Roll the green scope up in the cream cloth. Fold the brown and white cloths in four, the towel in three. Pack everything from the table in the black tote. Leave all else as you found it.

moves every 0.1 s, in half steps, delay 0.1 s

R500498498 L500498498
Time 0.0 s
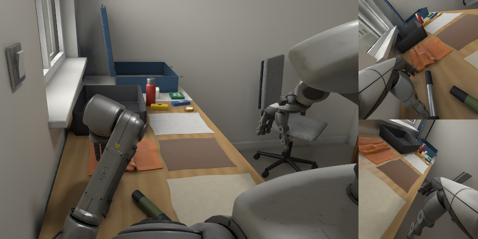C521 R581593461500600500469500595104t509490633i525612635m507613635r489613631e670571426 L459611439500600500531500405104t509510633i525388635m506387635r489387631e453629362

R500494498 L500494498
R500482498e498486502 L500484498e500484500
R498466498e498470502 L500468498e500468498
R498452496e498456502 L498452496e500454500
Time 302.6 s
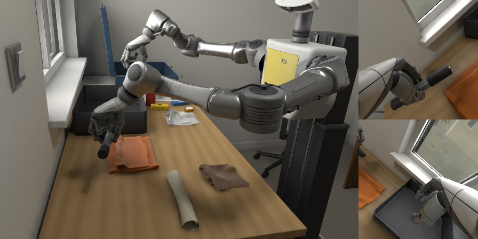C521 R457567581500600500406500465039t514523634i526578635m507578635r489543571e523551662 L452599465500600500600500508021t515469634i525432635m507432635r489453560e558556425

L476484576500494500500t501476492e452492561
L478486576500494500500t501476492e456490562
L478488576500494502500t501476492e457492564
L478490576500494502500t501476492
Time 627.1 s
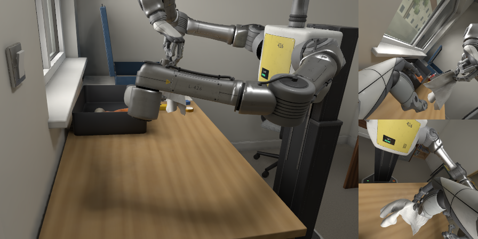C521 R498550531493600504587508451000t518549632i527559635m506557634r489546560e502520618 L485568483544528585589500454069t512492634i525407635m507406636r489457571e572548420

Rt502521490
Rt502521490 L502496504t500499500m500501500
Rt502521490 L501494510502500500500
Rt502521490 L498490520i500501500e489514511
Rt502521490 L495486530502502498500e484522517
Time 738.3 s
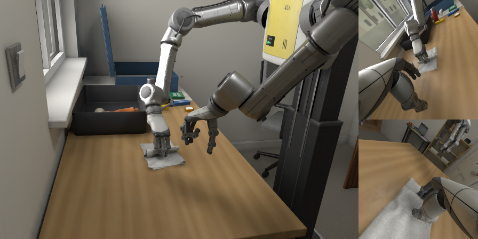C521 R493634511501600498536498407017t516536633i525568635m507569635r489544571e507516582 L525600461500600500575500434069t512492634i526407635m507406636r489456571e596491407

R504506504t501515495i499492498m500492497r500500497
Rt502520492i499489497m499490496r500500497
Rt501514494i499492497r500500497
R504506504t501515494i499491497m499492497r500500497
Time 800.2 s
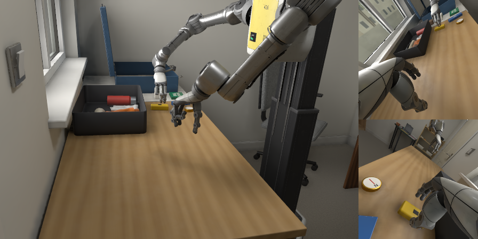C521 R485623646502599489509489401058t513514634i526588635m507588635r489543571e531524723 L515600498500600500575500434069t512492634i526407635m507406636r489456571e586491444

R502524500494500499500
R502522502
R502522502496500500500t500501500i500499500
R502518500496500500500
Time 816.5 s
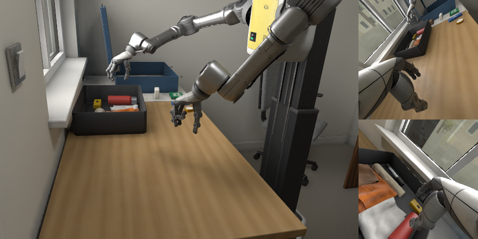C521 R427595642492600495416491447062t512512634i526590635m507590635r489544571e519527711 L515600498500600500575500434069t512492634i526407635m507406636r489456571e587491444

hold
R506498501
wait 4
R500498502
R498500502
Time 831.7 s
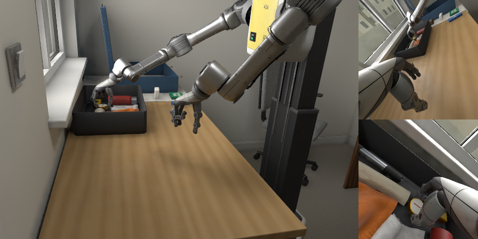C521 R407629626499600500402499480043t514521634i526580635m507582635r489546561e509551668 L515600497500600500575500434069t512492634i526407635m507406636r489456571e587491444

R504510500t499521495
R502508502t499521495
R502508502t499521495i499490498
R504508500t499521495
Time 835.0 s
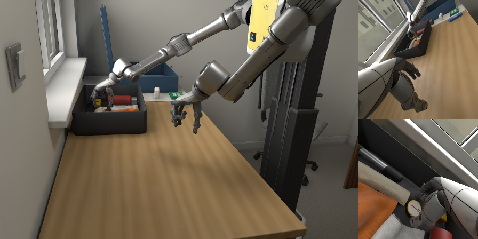C521 R407628626498600500402498480055t513515634i525586635m507586635r489544571e508550670 L515600497500600500575500434069t512492634i526407635m507406636r489456571e587491444

R502466500498500502500
R502468500
R504478502
hold
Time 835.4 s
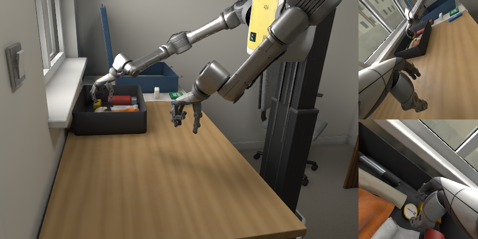C521 R407621626498600499402497480055t513515634i525586635m507586635r489544571e508548674 L515600497500600500575500434069t512492634i526407635m507406636r489456571e587491444

hold
R502498500
R502496500
R510482503500498500500
R518464506500494500500t500499500i500501500m500501500
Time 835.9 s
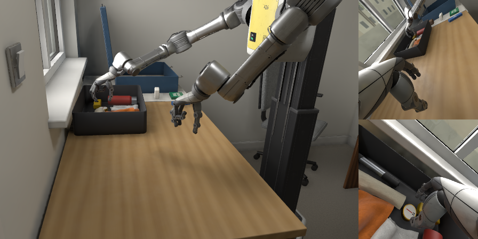C521 R407620626498600499402498480055t513515634i525586635m507586635r489544571e508547674 L515600497500600500575500434069t512492634i526407635m507406636r489456571e587491444

R527444513500490498500
R537434514500486498500e502460559
R550432519500480498500t500499500i500501500
R564440524500474498500
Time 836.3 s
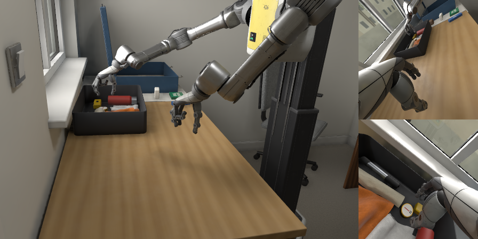C521 R411610627498600500404498474056t513515634i526587635m507587635r489544571e509542684 L515600497500600500575500434069t512492634i526407635m507406636r489456571e587491444

R573450529500468498500
R577460532500466498500
R581468532498464498500
R581474532498464498500
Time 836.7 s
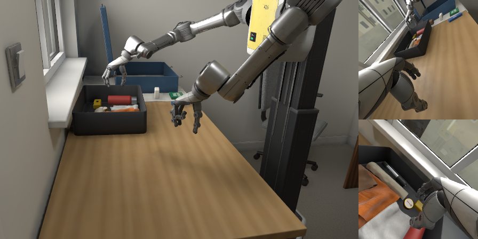C521 R425600633498600500411498455057t513514634i526587635m507587635r489544571e515534702 L515600498500600500575500434069t512492634i526407635m507406636r489456571e587491444

R579478532498464498500
R577482532500464498500e531444553
R575488532500464498500e529444547
R575494532498464498500e528448541
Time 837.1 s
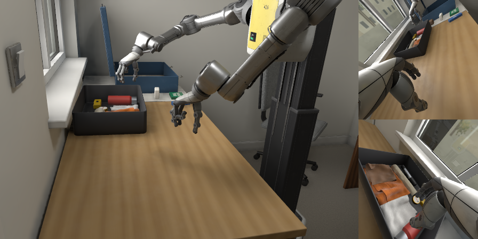C521 R441595639498600499425498434057t513514634i526588635m507587635r489544571e523524716 L515600498500600500575500434069t512492634i526407635m507406636r489456571e587491444

R573500531498464498500
R571502531500466498500
R569504531500466498500
R569506533498464498500
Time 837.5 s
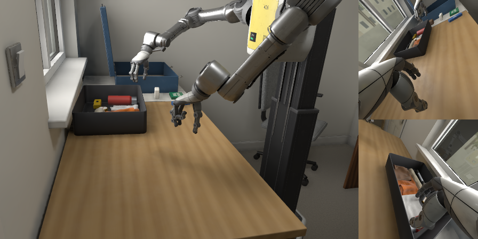C521 R456595645498600499444498417057t513514634i526588635m507587635r489544571e530514724 L515600498500600500575500434069t512492634i526407635m507406636r489456571e586491444

R567508533498464498500
R567510533500464498500
R567510531500464498500
R565512531500464498500
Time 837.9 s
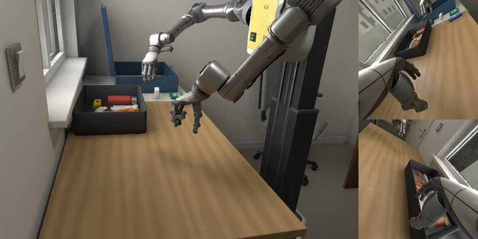C521 R469597652499600498467498406057t513514634i526588635m507587635r489544571e535507729 L515600498500600500575500434069t512492634i526407635m507406636r489456571e586491444

R563514530500466498500
R565516531500464498500
R565516533500464498500
R565520531500464498500
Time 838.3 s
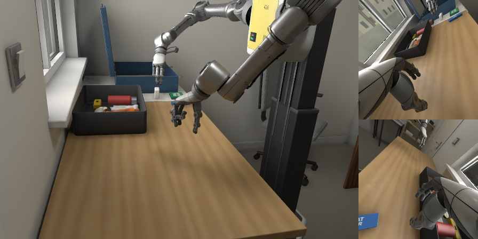C521 R482600658500600498491498400057t513514634i526588635m507587635r489544571e540505733 L515600498500600500575500434069t512492634i526407635m507406636r489456571e586491444

R565524531500464500500
R565530529500464500500e510504505
R563538528500466498500e506512503
R564548526500466498500e506520503
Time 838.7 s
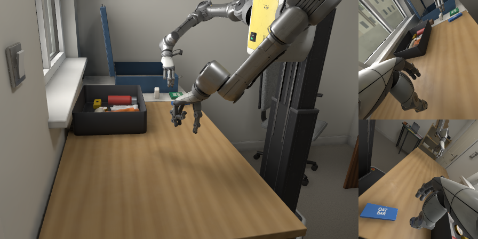C521 R496605665500600498517498401057t513514634i526588635m507587635r489544571e544505735 L515600498500600500575500434069t512492634i526407635m507406636r489456571e586491444

R560550524500468498500e502522500
R550544521500472500500e500524498
R539534516500480500500
R531526511500484500500
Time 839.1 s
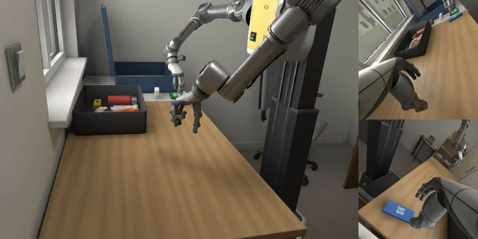C521 R507614670501600498538498408057t513514634i526588635m507587635r489544571e545509735 L515600498500600500575500434069t512492634i526407635m507406636r489456571e586491444

R518512506
R508504503
hold
hold
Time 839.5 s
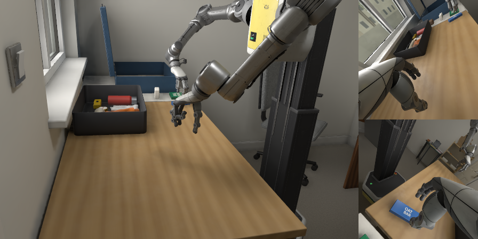C521 R511618671501600498545498411057t513514634i526588635m507587635r489544571e546511735 L515600498500600500575500434069t512492634i526407635m507406636r489456571e586491444

R502506500
R502518498
R502528498502500500500
R500534500
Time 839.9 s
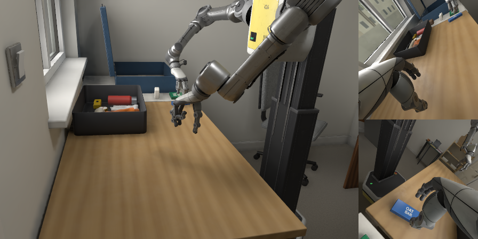C521 R511621671501600498545498411057t513514634i526588635m507587635r489544571e546512735 L515600498500600500575500434069t512492634i526407635m507406636r489456571e586491444

R500538500
R502538500500500500500
R502534498
R502528500
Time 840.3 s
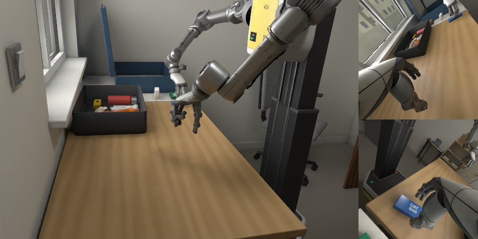C521 R511629671501600499545498411057t513514634i526588635m507587635r489544571e545518734 L515600498500600500575500434069t512492634i526407635m507406636r489456571e586491444

R504522500
R502516500
R502508498
hold
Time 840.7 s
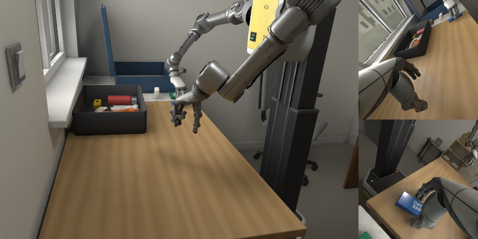C521 R511633671501600499545498411057t513514634i526588635m507587635r489544571e544522732 L515600498500600500575500434069t512492634i526407635m507406636r489456571e586491444

hold
Rt500502500i500498500m500498500
Rt501505500i500495500m500495500
Ri500495500
Rt501504500i500495500m500495500
Rt501504500i500495500m500495500
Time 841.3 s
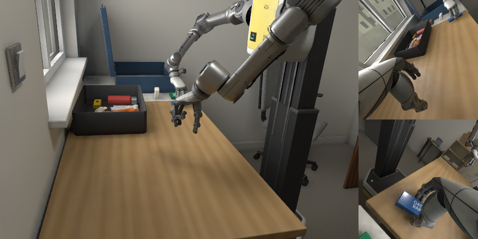C521 R511633671501600499545498411049t513518634i526583635m507583635r489544571e544523732 L515600498500600500575500434069t512492634i526407635m507406636r489456571e586491444

Ri500495500m500495500
Rt501504500i500495500m500495500
R502498500t501504500i500496500m500496500
Rt500501500i500497500m499500500
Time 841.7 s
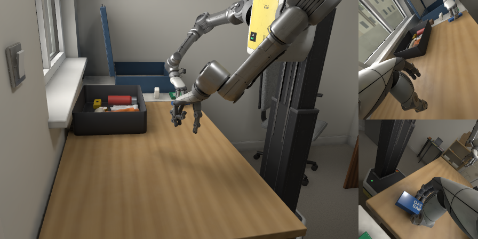C521 R511633671501600499545498411039t514522634i525577635m507577635r489544571e544523732 L515600498500600500575500434069t512492634i526407635m507406636r489456571e586491444

Rt500504499i500499499m500499499
Rt500508498i500497499m500496498r500500497
Rt500508499m500496499
R502498500t500508499i499496500m500496499r500500497
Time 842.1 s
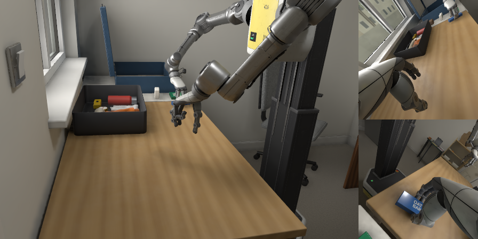C521 R511633671501600499545498411037t514523634i526576635m507576635r489544569e544523732 L515600498500600500575500434069t512492634i526407635m507406636r489456571e586491444

Rt500508499r500500497
Rt500508499m500495499r500500497
Rt500508499i500496499r500500497
hold
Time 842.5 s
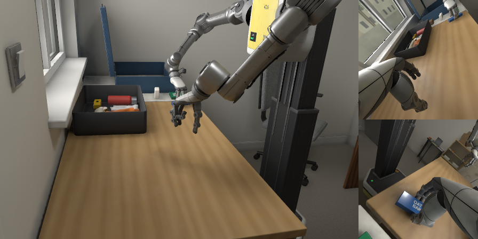C521 R511633671501600499545498411036t514523634i525576636m507576635r489544565e544522732 L515600498500600500575500434069t512492634i526407635m507406636r489456571e586491444

Rt500508499r500501497
Rt500508498r500501497
Rt500509498
Rt500509498r500501498
R502496500t500508499
